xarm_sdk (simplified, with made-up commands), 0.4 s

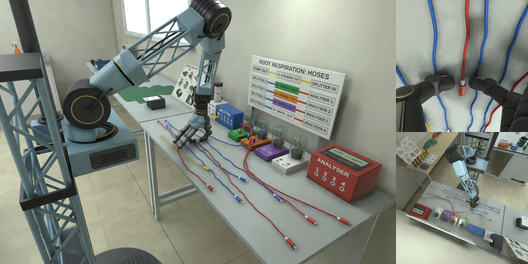R 602 228 6, -5 9 -99, -100 2 6, 22, tips 0 -24 158, 30 124 157, 0 22 160, -30 124 157. Base. Camera -23 -839 659, 46 78 -43, 86 -51 0
arm.set_servo_cartesian([602.2, 228.2, 6.0, 176.8, 4.9, -91.5])
arm.set_gripper_position(125)
arm.move_thumb(0.0, -24.1, 157.7)
arm.move_index(30.3, 124.4, 157.2)
arm.move_middle(0.0, 21.6, 159.9)
arm.move_ring(-30.3, 124.5, 156.6)
base.move(0.0, 0.0, 0.0)

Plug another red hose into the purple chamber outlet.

arm.set_servo_cartesian([606.4, 228.7, 6.8, 177.4, 5.3, -92.3])
arm.move_thumb(0.0, -24.0, 157.5)
arm.move_index(30.3, 125.0, 157.3)
arm.move_middle(0.0, 21.8, 160.2)
arm.move_ring(-30.3, 124.2, 157.0)
